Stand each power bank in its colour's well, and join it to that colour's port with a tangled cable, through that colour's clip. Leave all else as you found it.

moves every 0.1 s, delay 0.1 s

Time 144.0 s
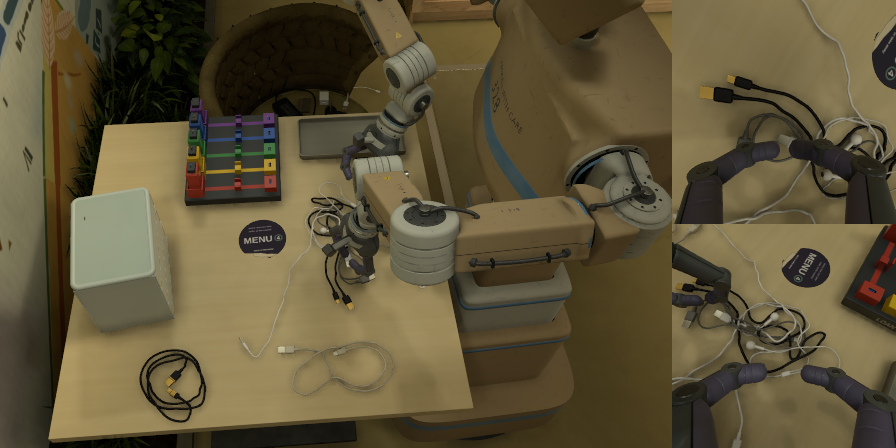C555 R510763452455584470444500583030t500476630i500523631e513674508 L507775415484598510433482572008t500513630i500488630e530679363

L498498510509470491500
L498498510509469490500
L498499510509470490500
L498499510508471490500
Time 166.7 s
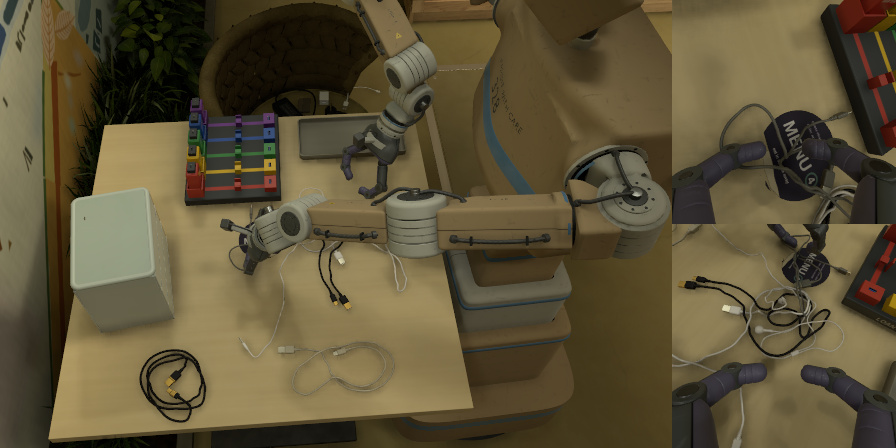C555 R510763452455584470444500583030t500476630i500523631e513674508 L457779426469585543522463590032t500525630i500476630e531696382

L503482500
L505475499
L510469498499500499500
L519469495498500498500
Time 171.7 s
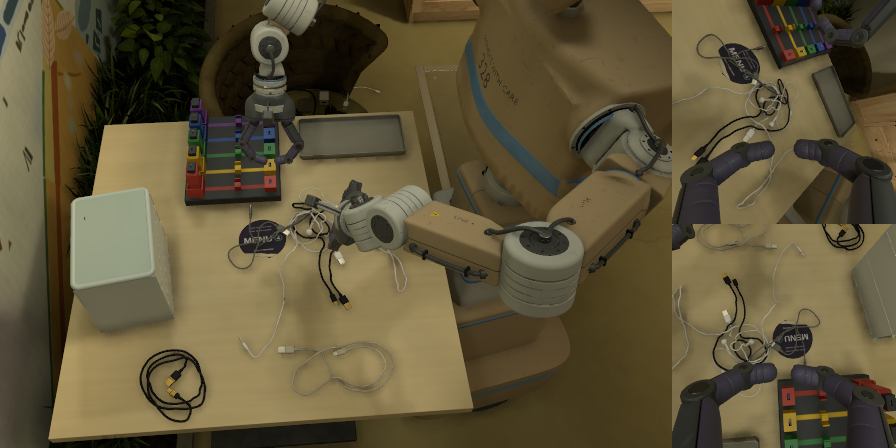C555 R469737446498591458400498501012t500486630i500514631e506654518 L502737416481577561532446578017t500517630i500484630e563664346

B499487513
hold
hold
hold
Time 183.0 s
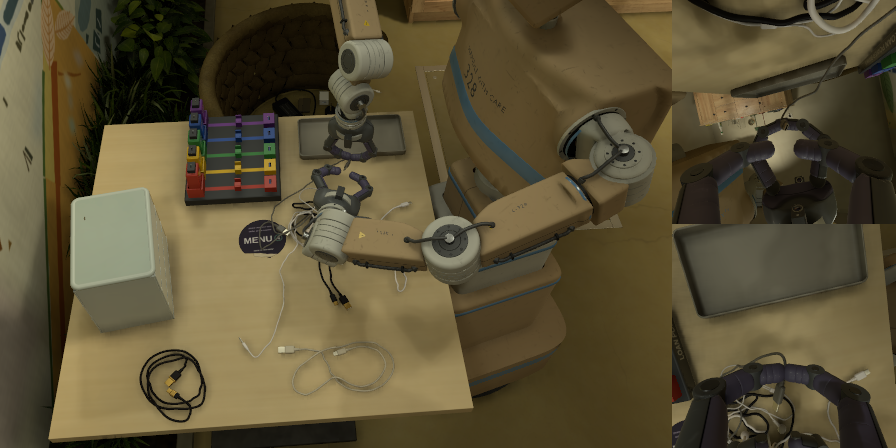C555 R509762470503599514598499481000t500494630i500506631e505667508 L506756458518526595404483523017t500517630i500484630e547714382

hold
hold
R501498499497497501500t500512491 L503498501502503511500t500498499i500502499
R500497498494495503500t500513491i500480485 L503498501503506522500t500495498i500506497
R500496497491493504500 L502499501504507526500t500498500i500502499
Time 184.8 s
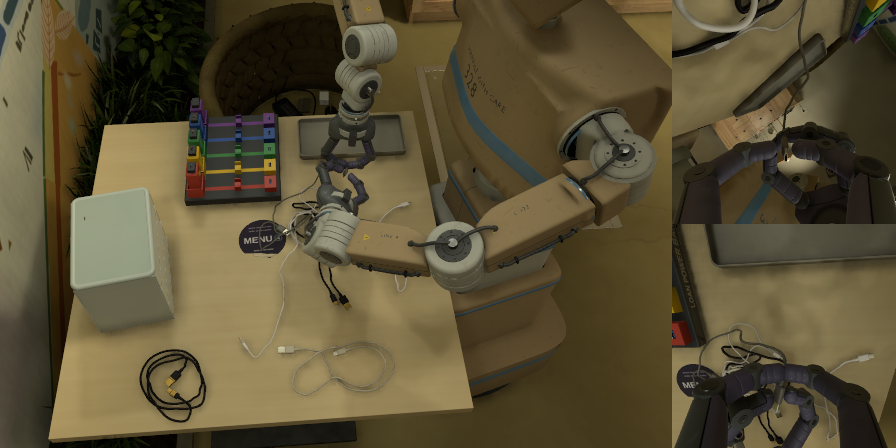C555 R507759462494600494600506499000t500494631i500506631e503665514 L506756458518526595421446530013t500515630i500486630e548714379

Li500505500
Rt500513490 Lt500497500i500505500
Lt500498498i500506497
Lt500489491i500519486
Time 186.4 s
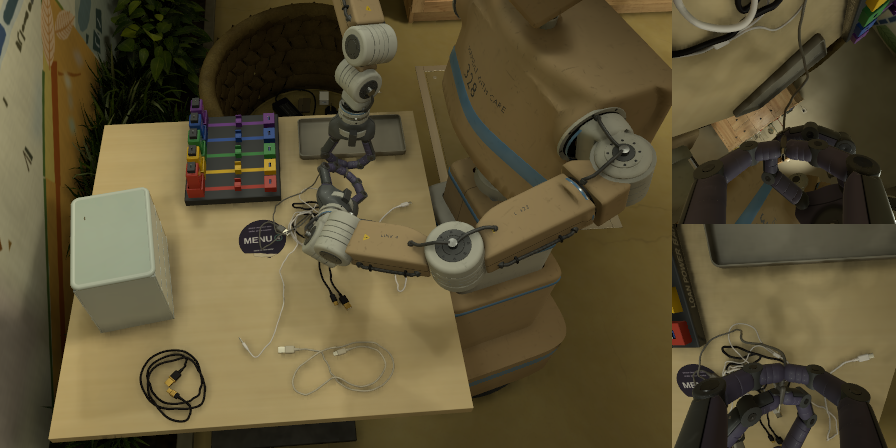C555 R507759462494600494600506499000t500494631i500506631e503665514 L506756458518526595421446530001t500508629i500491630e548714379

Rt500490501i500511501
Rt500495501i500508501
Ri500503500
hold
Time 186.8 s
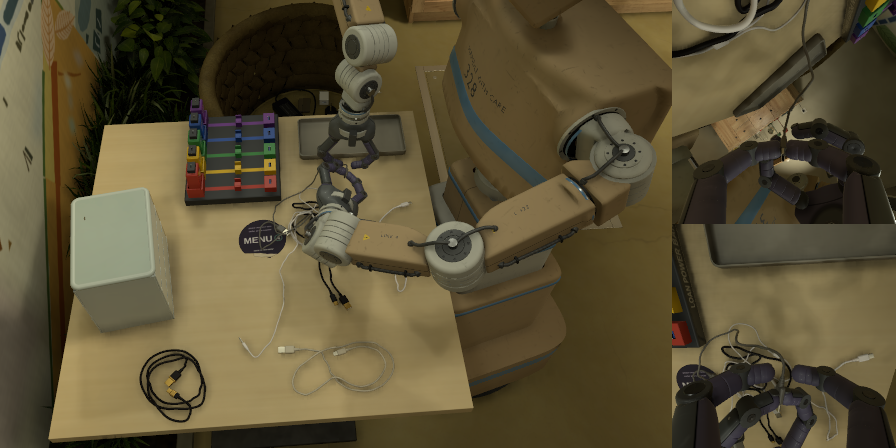C555 R507759462494600494600506499016t500483630i500516631e503665514 L506756458518526595421446530001t500508629i500491631e548714379

R501496500
R501492501
R502489501
R502487501
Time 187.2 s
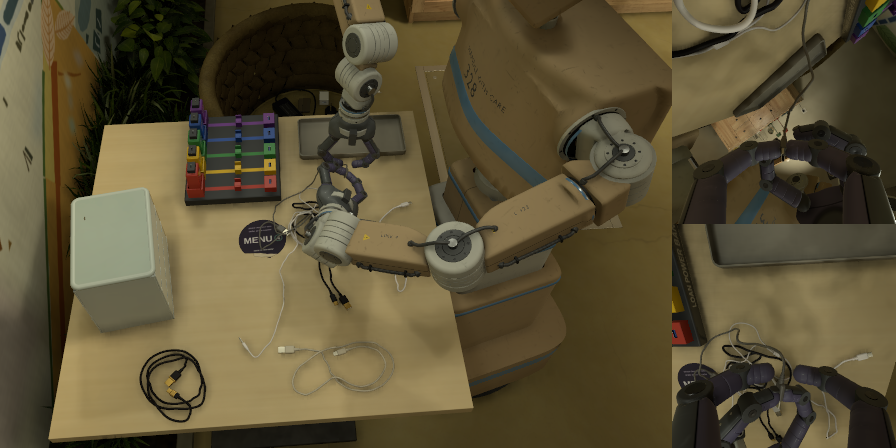C555 R507757462494600494600506499017t500483630i500516630e504664514 L506756458518526595421446530001t500508629i500491631e548714379

R501489501
hold
hold
hold
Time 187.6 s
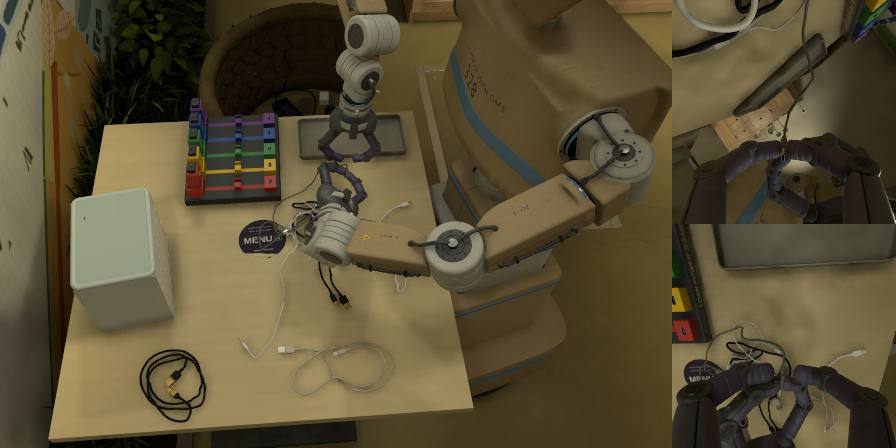C555 R507754462494600494600506499017t500483630i500516630e504662515 L506756458518526595421446530001t500508629i500491631e548714379

Rt500498502i500502503
Rt500486512i500514512
Rt500467517i500535518
Rt500452513i500547514
Rt500461505i500542505
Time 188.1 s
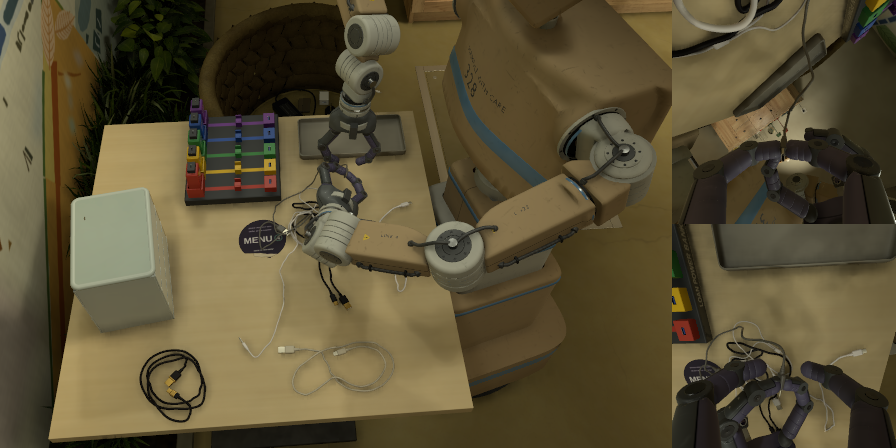C555 R507754462494600494600506499046t500468642i500531643e504662515 L506756458518526595421446530001t500508629i500491631e548714379

Rt500474498i500526498
Li500532468
hold
hold
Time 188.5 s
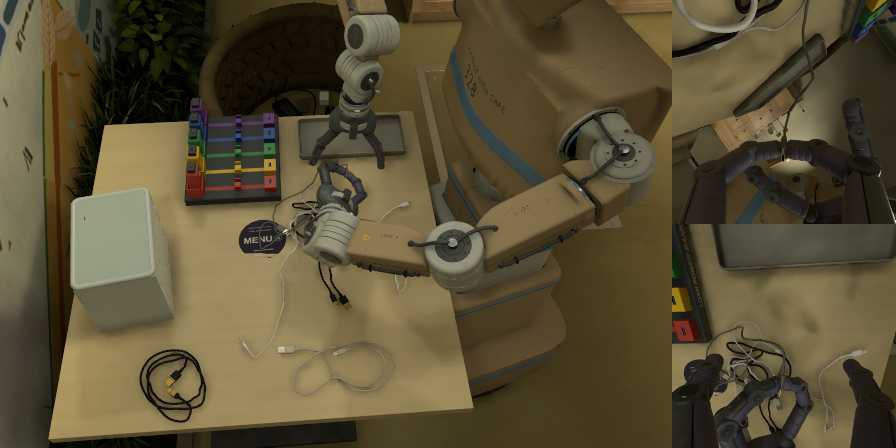C555 R507754462494600494600506499126t500427646i500572647e504662515 L506756458518526595421446530001t500508629i500491631e548714379

Rt500511501i500482500
Rt500523505i500467503
Rt500537506i500451500
Rt500535503i500461498
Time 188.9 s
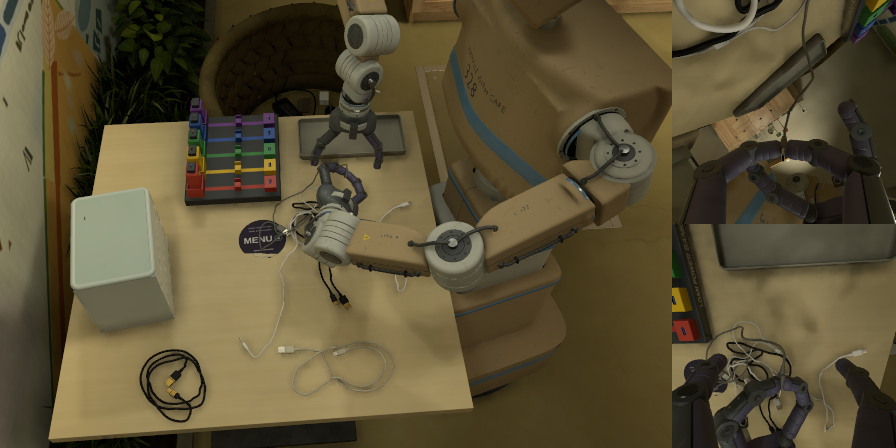C555 R507754462494600494600506499104t500436648i500557648e504662515 L506756458518526595421446530001t500508629i500491630e548714379

Rt500525499
Rt500516497
Rt500513495
hold
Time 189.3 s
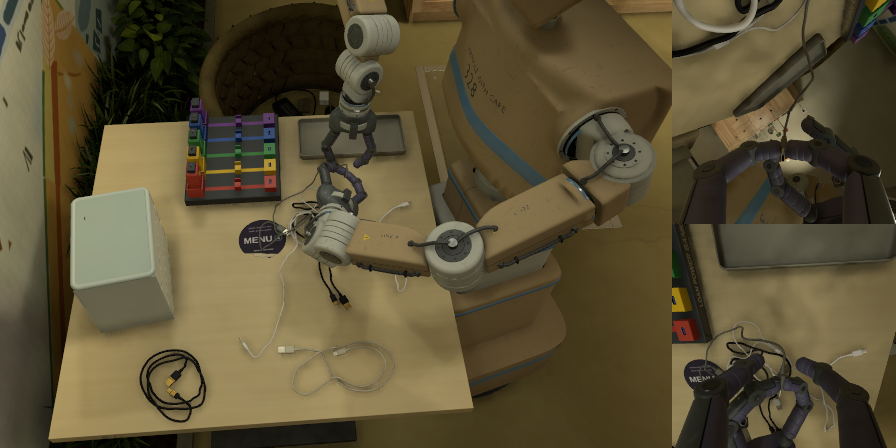C555 R507754462494600494600506499030t500473650i500519647e504662515 L506756458518526595421446530001t500508629i500491630e548714379

hold
hold
R502494501t500502499
R502490501499500500500t500501500i500499500
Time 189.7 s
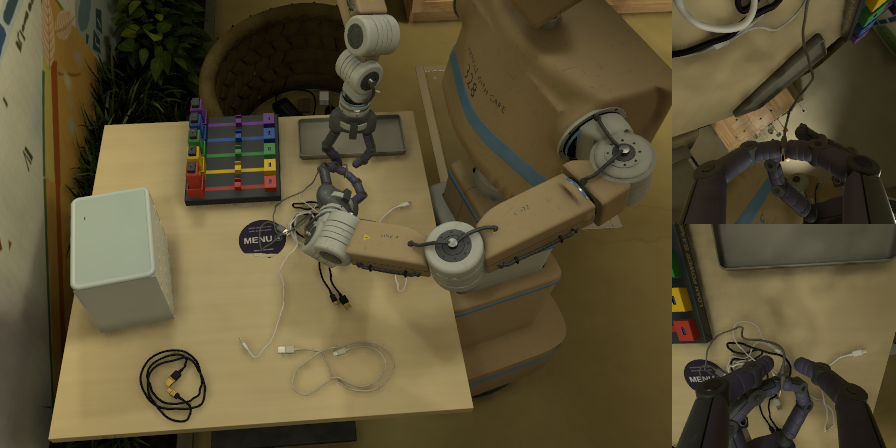C555 R507754462494600494600506499020t500482646i500518647e504662515 L506756458518526595421446530001t500508629i500491630e548714379

R501492501 L502498501500501505500
R501497501498500499500 L501499501501503511500
R499497499491502494500 L501499500502505519500
R497496498482504487500 L502498501503506527500
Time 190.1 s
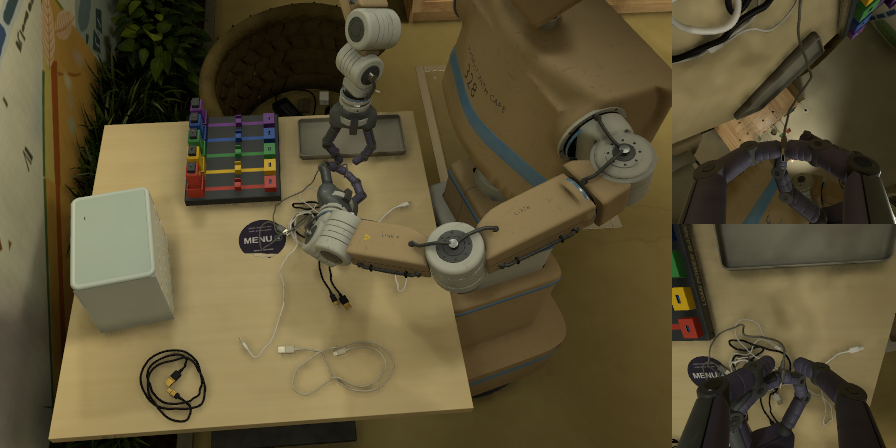C555 R507751462494599492600506499018t500482646i500517646e504661517 L506756458518526595426440531001t500508629i500491630e549714379

R495497497476506482500e478528560 L501498502504507530500
R495501497475506481500 L501499501503506529500
R497505496481505486500 L502499500503505525500
R501509496490503493500 L502499500502504519500
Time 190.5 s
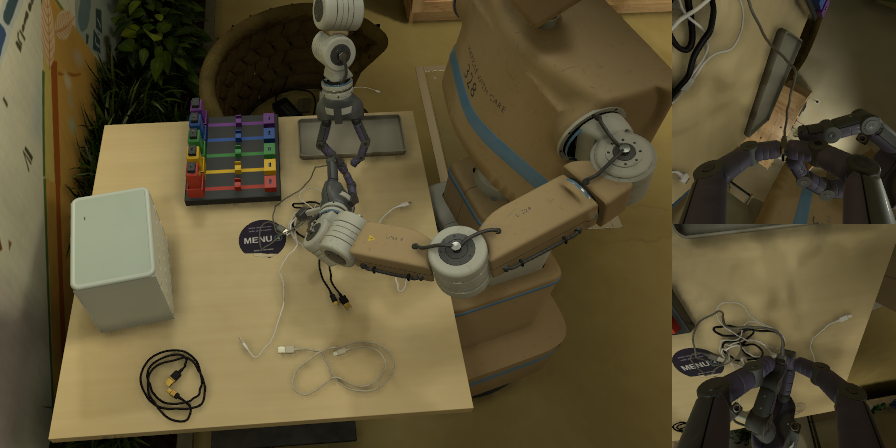C555 R505751460514591461598482493018t500483646i500517646e497671540 L506756458516528595461414532001t500508629i500491630e550713375

R503508496496501497500 L502498499502503510500
R503506498 L502498499501501503500
R502503499
hold
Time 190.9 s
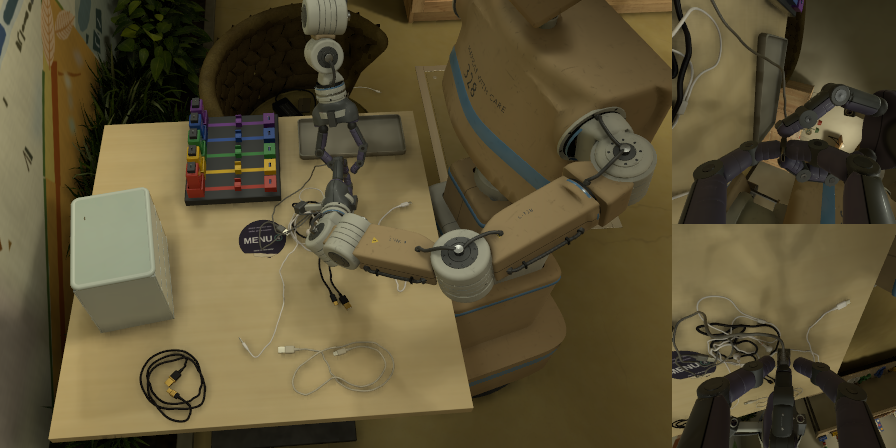C555 R506754458519586452596474493018t500482646i500517646e495678545 L506756458515528595478407531001t500508629i500491630e550712374

L501499500
hold
Rt500506500i500495500
Lt500480484
R502499501499501501500t500506500i500495500
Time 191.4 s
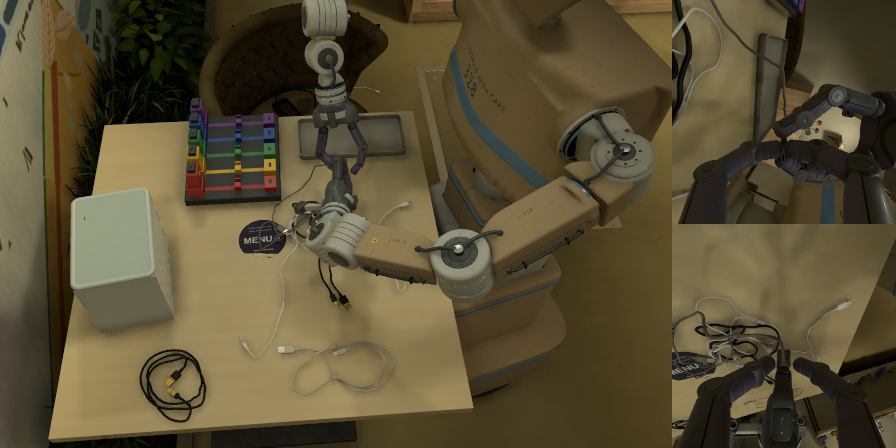C555 R506755458519586452596475493018t500483646i500517646e495679545 L506756458515528595478407531001t500508629i500491630e550712374

Rt500501499i500495500
Rt500500499i500495500
Ri500495500
Rt500518493i500480490
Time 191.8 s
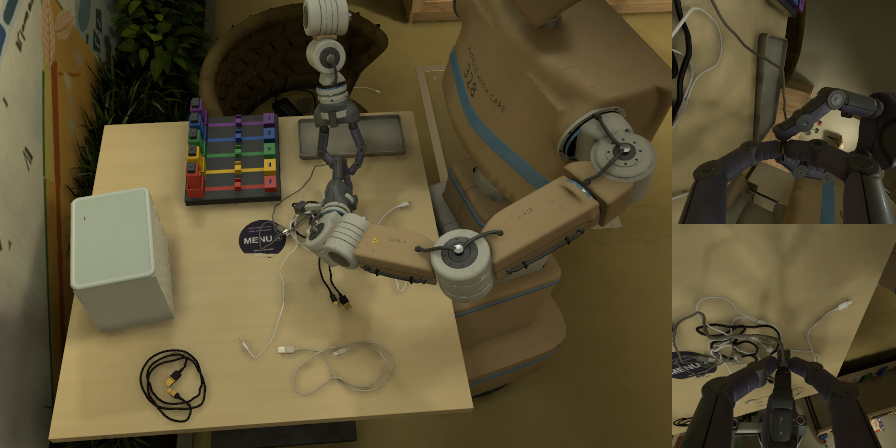C555 R506755458518585451597475492009t500485647i500511647e495679545 L506756458515528595478407531001t500509629i500491630e550712374

Rt500532482i500462473
Rt500541471i500451455
Rt500539472i500452456
Rt500539472
Ri500452457 Lt500484489i500527477
Lt500494497i500511494
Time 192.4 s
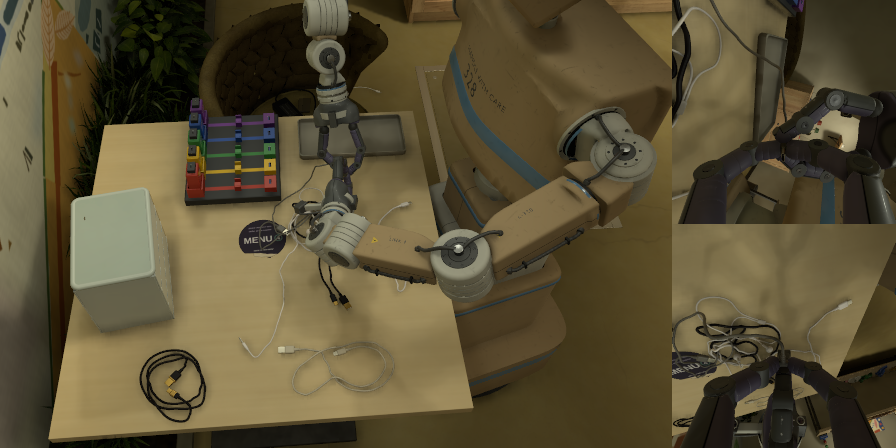C555 R506755458518585451597475492004t500489646i500509646e495679545 L506756458515528595478407531001t500509629i500491631e550712374

Lt500501500i500499500
Lt500503499i500497500
Lt500505500i500495500
Lt500508500i500491500
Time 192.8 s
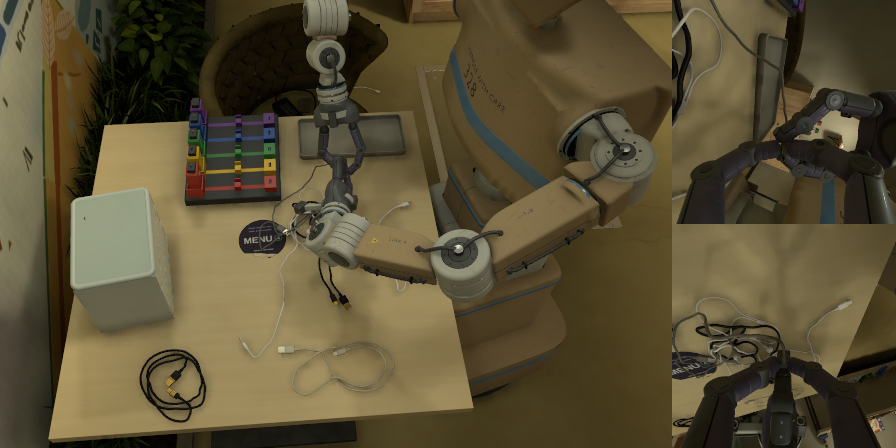C555 R506755458518585451597475492004t500489645i500509646e495679545 L506756458515528595478407531005t500511629i500489631e550712374

Lt500508500i500491499
Lt500505500i500496500
Lt500501500
Lt500499500
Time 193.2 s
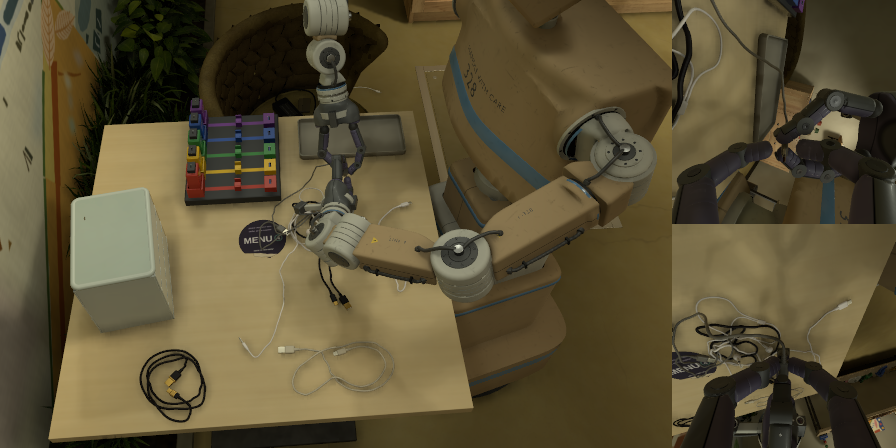C555 R506755458518585451597475492004t500489645i500509646e495679545 L506756458515528595478407531021t500519629i500482630e550712374

Li500501500
L502498499
L501497496
R501499501 L500495488
R501499503 L499494481500500501500
R502498507500501500500 L499493477499499505500
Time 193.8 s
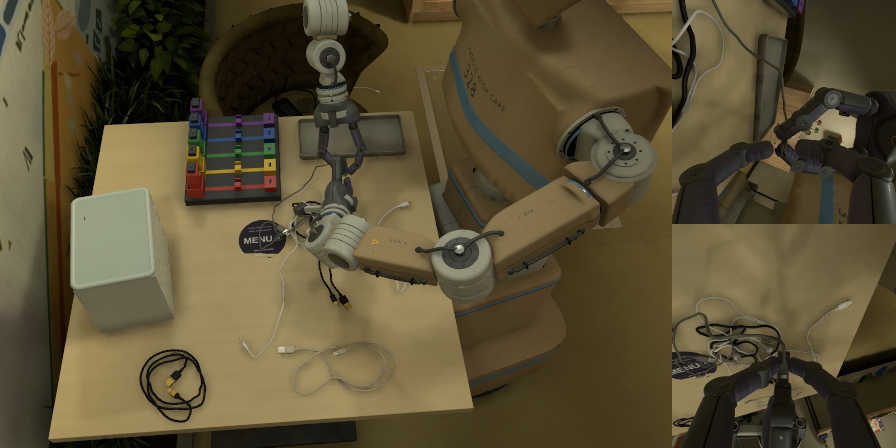C555 R506755458518585451597475492004t500489645i500509646e495679546 L506756455515528595478407531019t500518629i500483631e551712373

R502495509500504502500 L499493477497498510500
R501485508499509505500 L499496482495496517500
R500475506499513507500 L500499489493495524500
R498466502498517508500 L501501494490494529500
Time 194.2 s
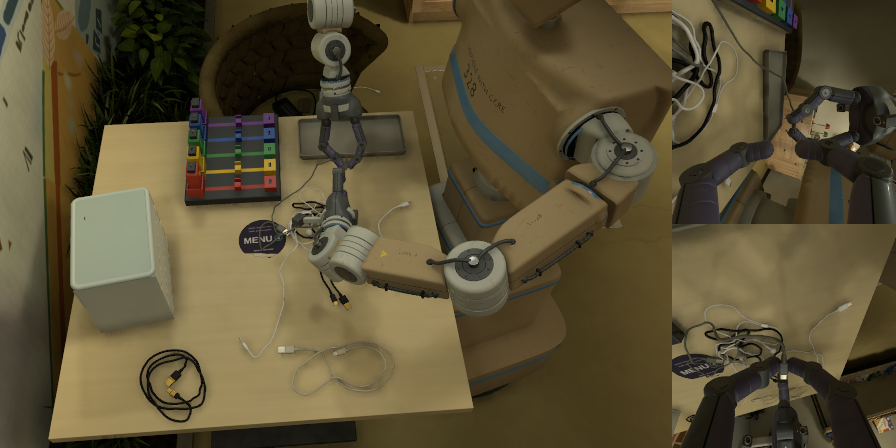C555 R506752461512586450597478485004t500489645i500509646e496677550 L504754446507533594491406534019t500518629i500483631e555708364

R496460497497520510500e510466494 L501503496488494530500
R493458493496522511500 L501504496486495531500
R491461490495522511500t500537474i500451456 L501504496485496530500
R487464486494522510500 L501503496483496528500
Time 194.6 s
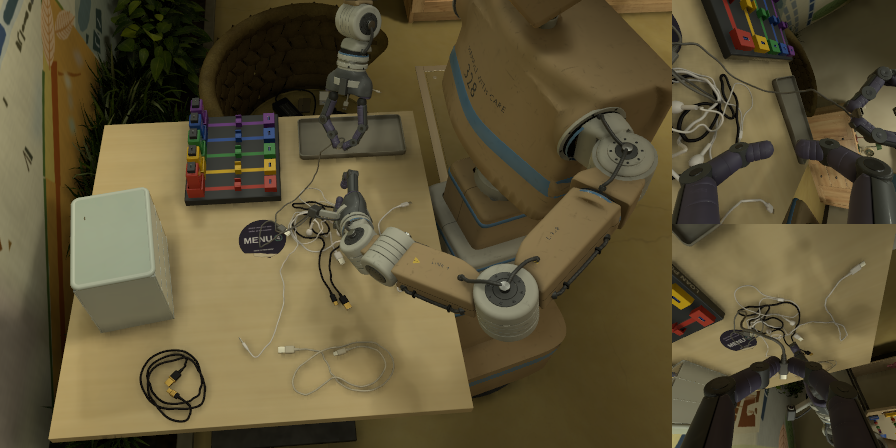C555 R503736461484583447591491459004t500489645i500509646e500663548 L503756444481546587529418549019t500518629i500483631e564706354

R484466483493522510500 L501504496481497527500
R483469482493520510500 L500504497479498527500
R485472483493518510500 L500504498478498525500
R490480489494513507500 L500503498480498520500
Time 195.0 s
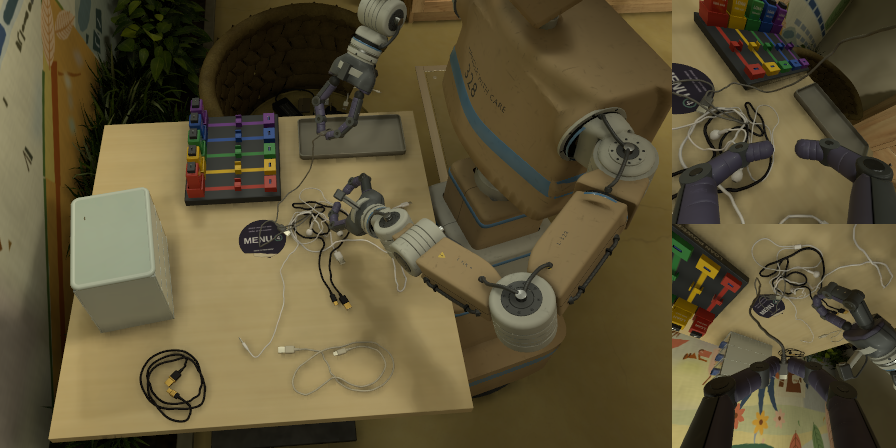C555 R495721454455573449574499432004t500489645i500509646e507650534 L503758442456554572555453569019t500518629i500483631e568705350

R494487494496508505500 L500502498483498516500
R496492497497505503500 L500502500485499513500e485478509
R498496499 L500502501487499510500e477460514
L499501499489499508500e478461517
